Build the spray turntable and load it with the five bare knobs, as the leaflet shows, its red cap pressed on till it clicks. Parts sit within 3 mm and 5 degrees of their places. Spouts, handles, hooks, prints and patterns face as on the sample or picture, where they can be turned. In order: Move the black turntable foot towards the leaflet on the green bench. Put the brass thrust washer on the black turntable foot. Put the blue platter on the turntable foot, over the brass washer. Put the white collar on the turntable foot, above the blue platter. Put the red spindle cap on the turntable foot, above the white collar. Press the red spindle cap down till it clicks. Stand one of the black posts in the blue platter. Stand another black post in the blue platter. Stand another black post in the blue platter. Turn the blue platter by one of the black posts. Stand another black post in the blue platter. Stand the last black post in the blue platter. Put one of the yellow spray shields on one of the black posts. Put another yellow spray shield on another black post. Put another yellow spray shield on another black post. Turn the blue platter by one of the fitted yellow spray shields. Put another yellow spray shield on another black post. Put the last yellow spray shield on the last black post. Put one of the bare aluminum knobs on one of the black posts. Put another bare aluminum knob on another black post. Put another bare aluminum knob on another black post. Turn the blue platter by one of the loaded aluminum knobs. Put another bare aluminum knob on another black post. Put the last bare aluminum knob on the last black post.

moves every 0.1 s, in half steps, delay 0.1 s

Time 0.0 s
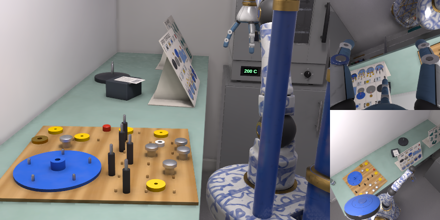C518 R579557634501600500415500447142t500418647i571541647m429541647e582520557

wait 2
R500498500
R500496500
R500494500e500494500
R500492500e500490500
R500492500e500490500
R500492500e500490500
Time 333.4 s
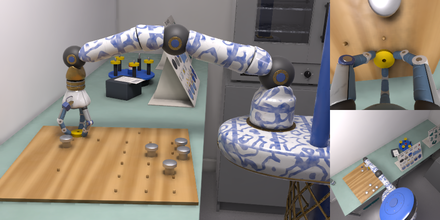C518 R431622571500600500420500561046t500467645i527515645m474515645e511543569

Rt500494502i508505502m491505502
Ri506504501m492504502
R500506500t500501500i500500501m499500501
R500504500t500505500i496497500m503498501
R500502500t500506500m504498500
Rt500506500i494497500m505498500
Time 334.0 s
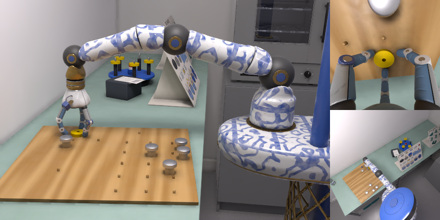C518 R431622571500600501420499561055t500466647i532518647m468518647e511543569

Rt500506500i494497500m505497500
Rt500506500i494497500m505497500
R502502500t500506500m505497500
Rt500502499i497498499m503499499
Rt500505498i493495497m507496498
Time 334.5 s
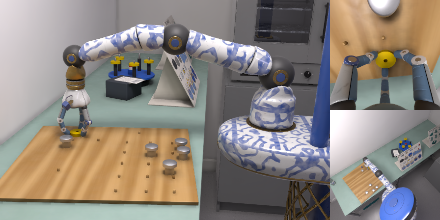C518 R431622571499600500420499561044t500473648i527516648m472516647e511542569

Rt500508496i488493495m511493496
R500496500
R500490498t500508497i490494496m510494496
R500482500
R502474502
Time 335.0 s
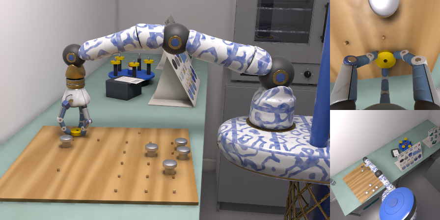C518 R431621571500600500420500561042t500473646i526516647m473515647e511542569

R505458515
R511442533
R522436558498500498500
R528440578
R533442587
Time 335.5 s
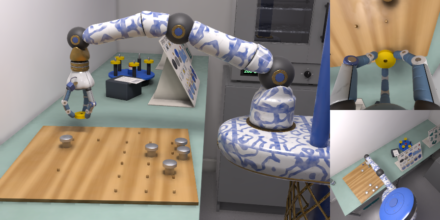C518 R434607581500600500420500561042t500473646i526515647m473515646e514535572

R532442589
R532442589
R532442589
R532442589
R532442589
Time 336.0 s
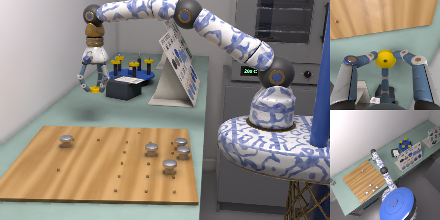C518 R444589608501600499420501561042t500473646i526515647m473515646e522523586

R531444586
R530448582
R523458566
R517470546i491493497m509494497
R510484522
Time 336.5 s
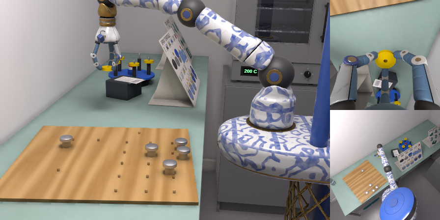C518 R451576628501600499420501561042t500473646i526515647m473515646e524525596

hold
R500500500
hold
hold
B500497500
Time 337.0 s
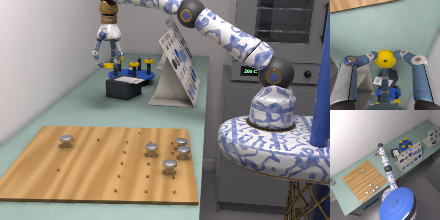C518 R451576629501600499421501561042t500473646i526515647m474515646e524525596

B500493500
B500487500
B500482500
B500477500
Rm508493497 B500472500
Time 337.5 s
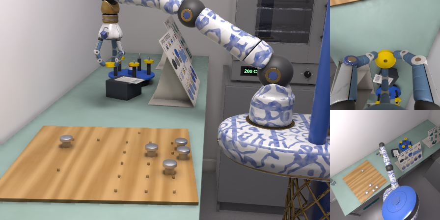C518 R452576635501600500421501561042t500473646i526515647m474515646e525525602

B500468500
B500463501
B500459501
B500456500
B500453500
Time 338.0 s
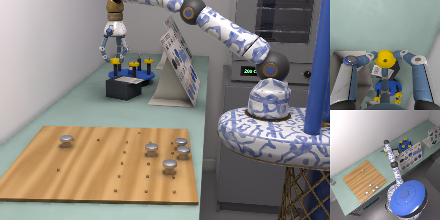C518 R455576657501600500420501561042t500473647i526515647m473515646e528525625

B500449500
B500446500
B500444500
B500443501
B501442501
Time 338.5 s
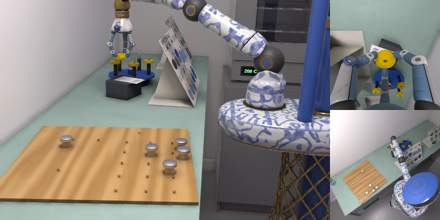C518 R458576683501600500420501561042t500473647i526515647m473515646e531525649

B501441500
B500440500
B500440500
B500440500
B500442500
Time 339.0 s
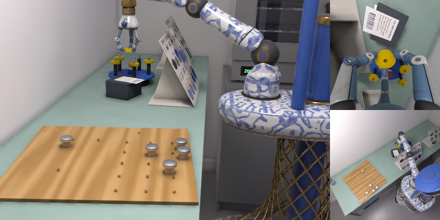C518 R462576719501600500420501560042t500473647i526515647m473515646e536525688

B500443501
B500445501
B500447500
B500450500
B500454500
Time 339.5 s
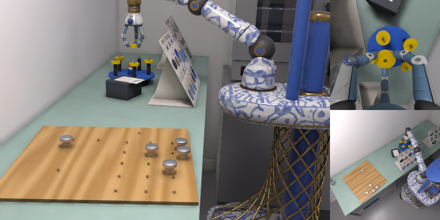C518 R466576749501600499420501560042t500473647i526515647m473515646e539525717

B500457500
B500461500
B500465501
B500469500
B500474500
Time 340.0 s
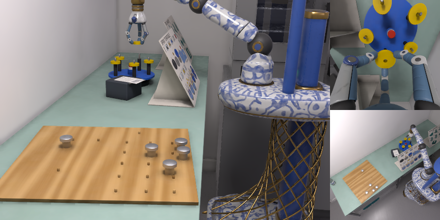C518 R468576768501600499420501560042t500473647i526515647m473515646e541525735

B500479500
B500484500
B500489500
B500494500
hold
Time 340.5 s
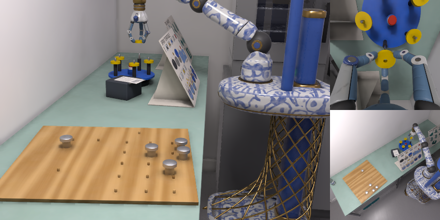C518 R469576778501600499420501560042t500473647i526515647m473515646e543525745

hold
hold
hold
R500524498
R501548494502500502500
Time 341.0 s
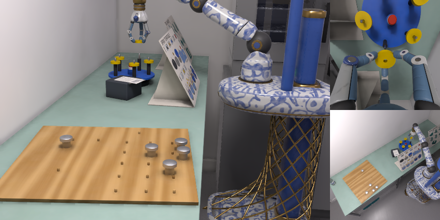C518 R469578777501600499420501560042t500473647i526515647m473515646e543524746

R501548496
R500534498
R500522500
R500510500
R500502500
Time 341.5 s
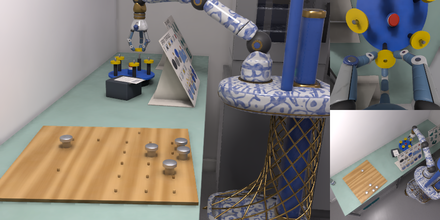C518 R469587777500600500420500560042t500473647i526515647m473515646e544522744

hold
hold
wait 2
R502506500
R502512500
R502514502
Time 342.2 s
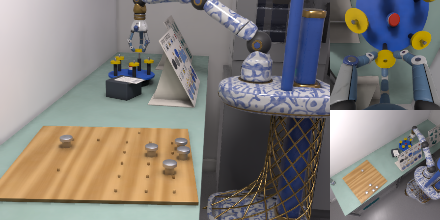C518 R470588777500600500420500560042t500473647i526515647m473515646e544522744

R500514500
R500514500
R500514500
hold
R500502500
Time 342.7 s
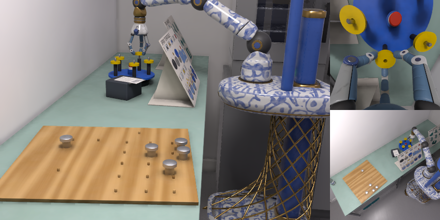C518 R470592777500600500420500560042t500473647i526515647m473515646e544522744

hold
R500500500
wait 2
R500512500
R500526500
R500526500
R500516500
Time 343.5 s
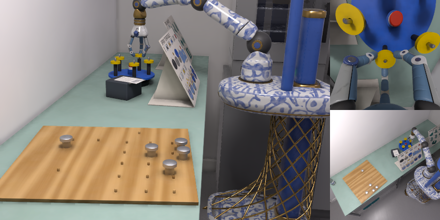C518 R470596777500600500420500560042t500473647i526515647m473515646e543523744

R500506500
R500502500
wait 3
Rt500504499i496496499m504497499
Rt500499500i499500500m501500500
Ri501501500m499500500
R500502500t500499500i501501500m499501500
Rt500498500i502501500m498501500
Rt500497500i503501500m497501500
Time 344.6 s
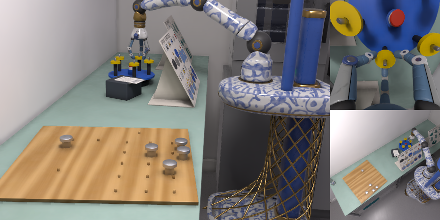C518 R470597777500600500420500560046t500471647i527516647m472516647e543523744

Rt500492500i505503500m495503500
Rt500494500i503502500m497502500
Rm499501500
hold
R500492500
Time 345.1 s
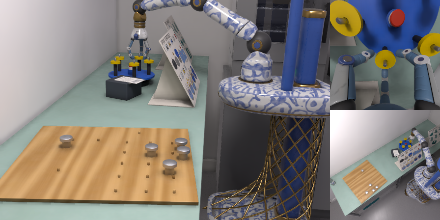C518 R470597777500600500420500560057t500464647i531518647m468518647e543523744

R500478500
R501460496
R500444492500502500500
R499446467
R497464430
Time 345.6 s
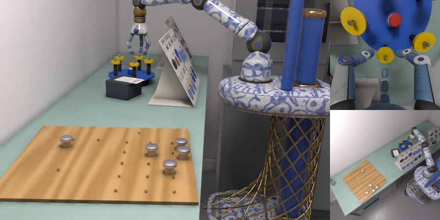C518 R470589776500600500421500561057t500464647i531518647m468518647e544521744

R497480403500502500500
R497492393500504500500
R497498393
R495500392498502500500
R495500392498502498500
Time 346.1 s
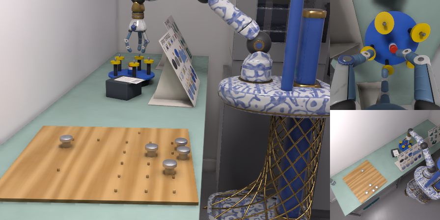C518 R469584751499600501422499562057t500464647i531518647m468518647e548512731

R497500393498502498500
R497502393498502500500
R496502395500504500500
R496504395
R495508392498502500500
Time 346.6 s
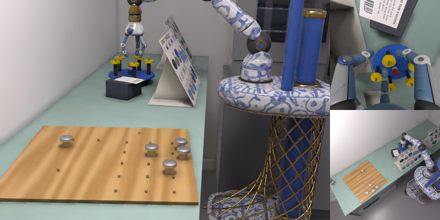C518 R468584722500600500424500564057t500464647i531518647m468518647e548510718

R497510393
R496512395500502500500
R496512395500504500500
R495510392
R496510395498502502500
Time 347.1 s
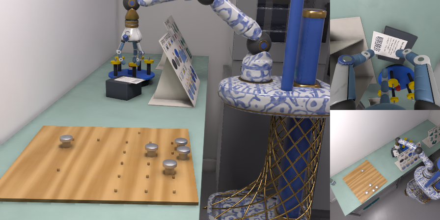C518 R467588689501600501425500567057t500464647i531518647m468518647e546516702

R496512395
R499512393500502500500
R503512394500504500500
R514510397
R530510400498502500500
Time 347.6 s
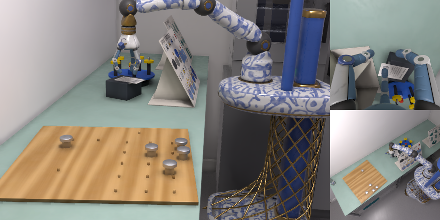C518 R467591662500600501427500568057t500464647i531518647m468518647e543525691

R549510408498502500500
R564512416500502500500
R572510422500502500500
R574508424498502500500
R575508426498504500500
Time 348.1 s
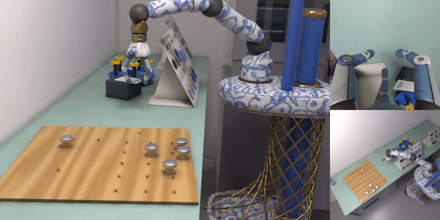C518 R481594637500600501428500570057t500464647i531518647m468518647e550523679

R575510426
R576510424500502500500
R576508424500502500500
R576508424
R576510424498502500500
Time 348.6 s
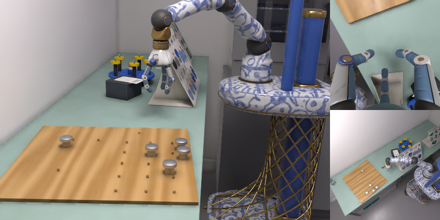C518 R504597614500600500430500572057t500464647i531518647m468518647e563518668

R575512426498504498500
R573510428
R563508438500502500500
R549506453
R531504470
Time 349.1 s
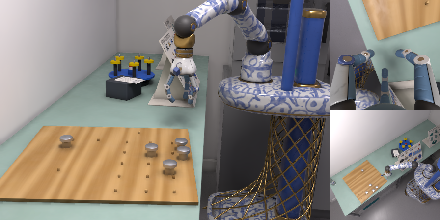C518 R522599597500600500432500573057t500464647i531518647m468518647e570520661

hold
hold
hold
R500498500
B500501500
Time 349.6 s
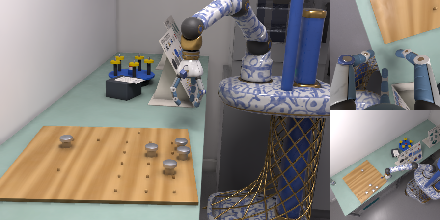C518 R526600593500600500432500573057t500464647i531518647m468518647e572521659

B500506500
B500512500
B500518500
B500524500
B500529500
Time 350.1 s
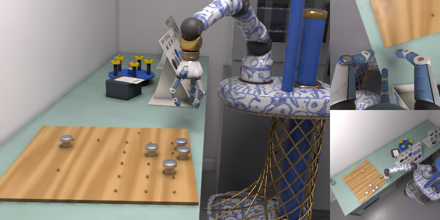C518 R526600588500600500432500573057t500464647i531518647m468518647e571521654

B500533500
B500537500
B500540500
B500542500
B500542500
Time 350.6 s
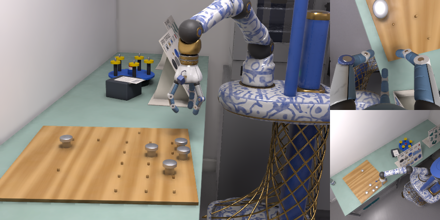C518 R524600570500600500432500573057t500464647i531518647m468518647e569521635

B500542500
B500542500
B500541500
B500537500
B500533500
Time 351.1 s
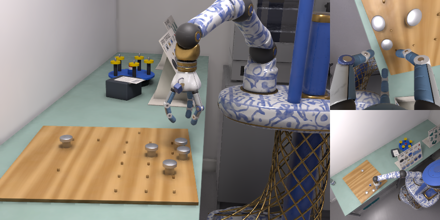C518 R521600546500600500432500573057t500464647i531518647m468518647e566521612

B500529500
B500525500
B500519500
B500513500
B500507500
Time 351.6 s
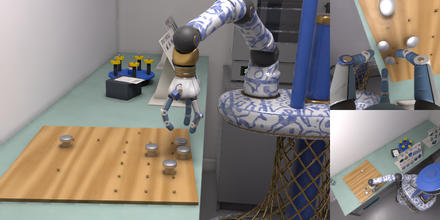C518 R519600531500600500432500573057t500464647i531518647m468518647e564521597

hold
hold
hold
hold
hold
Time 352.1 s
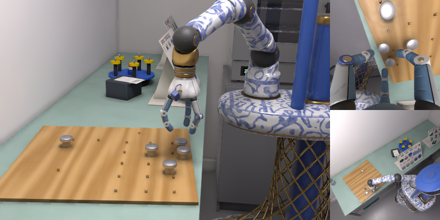C518 R519600530500600500432500573057t500464647i531518647m468518647e564521596

R502518500500502500500t500505500i496497500m505498500
R506536499500504500500t500509498i489493497m511494497
R504540499500506500500t500502500i498498500m502499500
R502534500500506500500t500506498i492496497m507496498
R500522500t500499501i502502501m498501501
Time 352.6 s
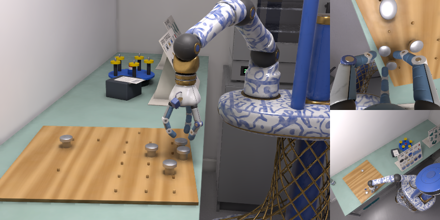C518 R519607529500600500435500576043t500469646i525514646m474515646e564523594

hold
Rm497502501
hold
Ri501500500
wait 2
R502516500
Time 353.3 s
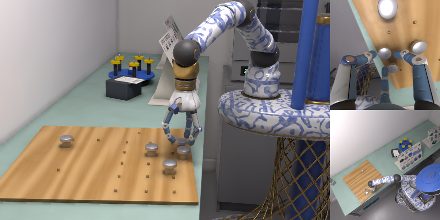C518 R519609529500600500435500576046t500469647i527516647m473516646e564523594

R502532500
R500532498
R500526500
R500520500
R500516500
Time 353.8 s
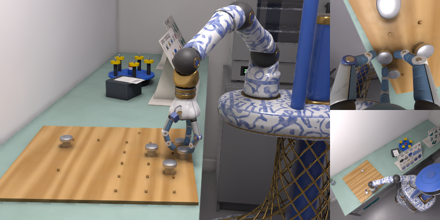C518 R520615529500600500435500576046t500469647i527516647m473516646e563526593

R500510500
hold
hold
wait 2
Rt500506500i496498500m504498500
hold
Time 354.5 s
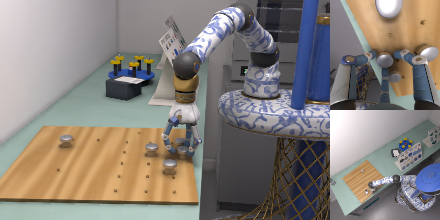C518 R520618529500600500435500576046t500469647i527516647m473516646e563527592

Rt500506500i496498500
Rt500506500i496498500m504498500
Rt500506500i496497500m504498500
Rt500502499i498499499m501499499
Rt500505497i493496497m506496497
Rt500508496i488493495m511493495
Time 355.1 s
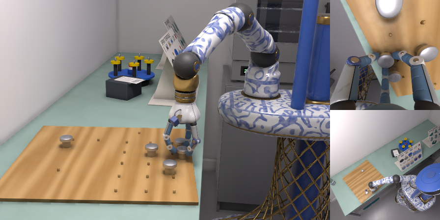C518 R520617529500600500435500576036t500476647i523514647m477514647e563527592

Rt500510496i487492495m512492495
Rm512493495
hold
hold
R502486502
R500468502
